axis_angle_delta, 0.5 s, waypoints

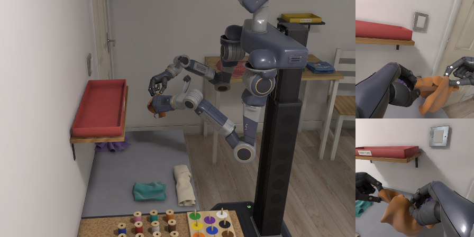R 454 -147 244, 12 68 -73, 98 6 21, 0, tips 17 45 121, 24 59 125, 6 57 125, -10 43 57, -22 41 52. L 455 -31 241, 11 -76 -64, -98 3 -21, 0, tips 16 -44 122, 23 -59 125, 6 -53 124, -10 -43 56, -22 -41 51. Base. Camera 524 1514 942, -9 -89 -44, -100 10 0

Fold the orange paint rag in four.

right position: -0.2 -0.3 0.0; rotation: -0.04 0.99 -0.16 0.1; gripper: 2.6; thumb: -0.3 -2.0 0.3; index: 0.0 0.9 0.0; middle: 0.1 1.1 0.0; ring: 0.0 -0.2 0.9; little: 0.1 -0.2 0.8
left position: 0.0 0.1 0.3; rotation: 0.94 -0.31 -0.16 1.3; thumb: 0.3 -2.1 -1.0; index: -0.2 1.3 -0.5; middle: -0.1 1.0 -0.5; ring: 0.0 0.0 0.0; little: 0.0 0.0 0.0
base: 0.0 0.0 0.0
